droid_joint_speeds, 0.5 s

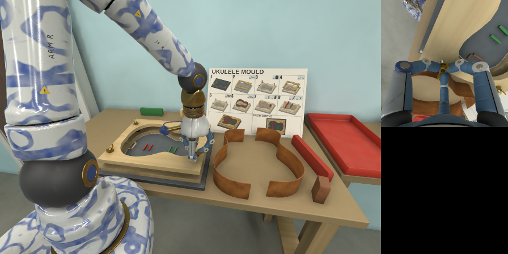R joints -10 13 -49 132 17 40 -52, 328 -185 89, 2 0 -100, 100 1 2, 11, tips 0 -17 132, 10 6 132, -11 6 132. Torso joints 500. Base. Camera -117 -280 463, 84 20 -51, 21 -98 -4

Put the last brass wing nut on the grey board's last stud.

[0.04, 0.04, 0.03, 0.01, 0.05, -0.04, -0.05, 1.00, 0.000, 0.000, 0.000, 0.000, 0.000, 0.000, 0.000, 0.000, 0.000, 0.000, 0.000, 0.000, 0.000]
